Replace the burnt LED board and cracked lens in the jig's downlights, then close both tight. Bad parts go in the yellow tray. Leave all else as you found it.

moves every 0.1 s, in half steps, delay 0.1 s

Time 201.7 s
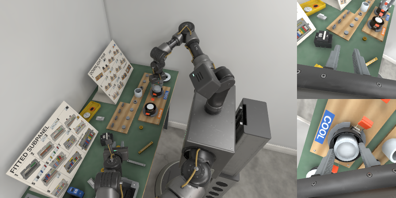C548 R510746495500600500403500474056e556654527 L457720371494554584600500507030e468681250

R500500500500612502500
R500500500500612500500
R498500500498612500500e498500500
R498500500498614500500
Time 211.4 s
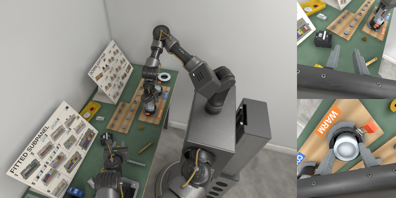C548 R497745452500600500413500451055e515645502 L457720371494554584600500507030e468681250

R498504500500614502500
R498504500500616502500e500500502
R498504500498618502500
R498504500500616502500
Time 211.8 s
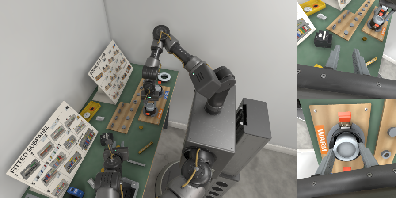C548 R497745452500600500404500528055e515645502 L457720371494554584600500507030e468681250

R498504502500616500500e498498498
R496504501500616500500
R496504501500616502500
R496504501500608502500e499500496
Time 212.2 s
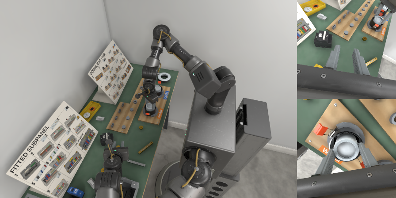C548 R497745452500600500454500589055e515645502 L457719370494554584600500507030e468681250

R496504501500572502500
R496504501500532500500
hold
hold
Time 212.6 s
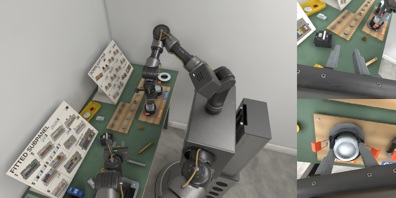C548 R497745452500600500493500600055e515644501 L457719370494554584600500507030e468681250

R497504504500500502510
R497504504500500502509
hold
hold
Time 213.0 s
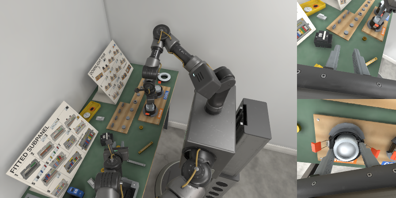C548 R497746452500600500493500600065e515645502 L457720371494554584600500507030e468681250

R500500500502494500500
R500498498502454500500
R500500498500410500500
R500500500500386500500e500504500
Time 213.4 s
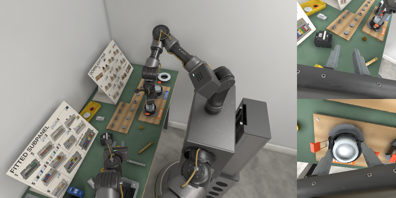C548 R497746452499600500473499596064e514645502 L457719371494554584600500507030e468681250

R500500500500384500500
R500500500500382500500e499498496
R500500500500380500500
R500500500502382500500
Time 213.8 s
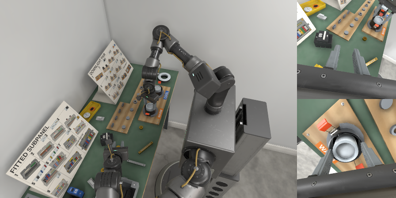C548 R497746452500600500411500546064e515645502 L457720371494554584600500507030e468681250

R500500500502382500500
R502500500500380500500e500498498
R502500500500382500500
R500500500500382500500
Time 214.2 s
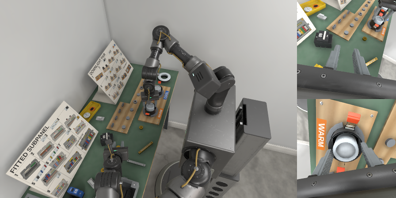C548 R497746452500600500407500464064e515645502 L457720371494554584600500507030e468681250

R500500500500380500500
R500500500500382500500e500498500
R500500500500380500500
R500498500502382500500
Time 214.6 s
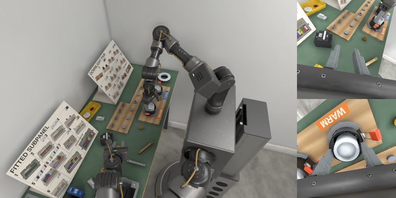C548 R497746452500600500464500407064e514646502 L457720371494554584600500507030e468681250

R500500500500382500500e500500498
R500500500500382500500
R500500502500380500500
R502500500500382500500
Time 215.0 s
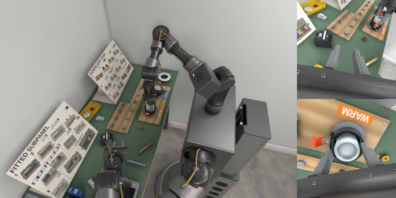C548 R497746452500600500545500411064e514646502 L457720371494554584600500507030e468681250

R500500500500382500500e500500500
R500500500500382500500
R500498500500380500500
R500500500500382500500e500500500
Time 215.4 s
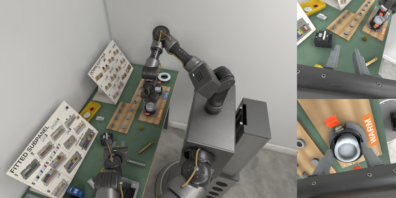C548 R497746452500600500596500473064e514647502 L457720371494554584600500507030e468681250

R500500500500382500500
R500500500500382500500
R500500500500380500500e502502502
R500500500500380500500
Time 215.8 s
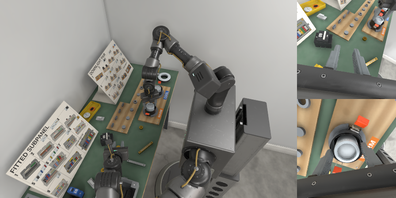C548 R497746452500600500585500553064e515647503 L457720371494554584600500507030e468681250

R500500500500388500500
R500500500500428500500
hold
hold
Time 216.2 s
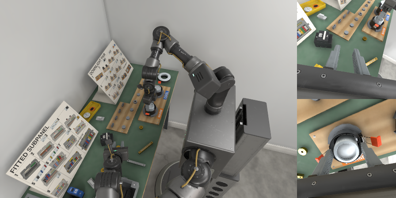C548 R497746452500600500537500593064e515647503 L457720371494554584600500507030e468681250

R500500500500500500500
R502500500500500500460
R502500500500500500460
R500500500500500500460
hold
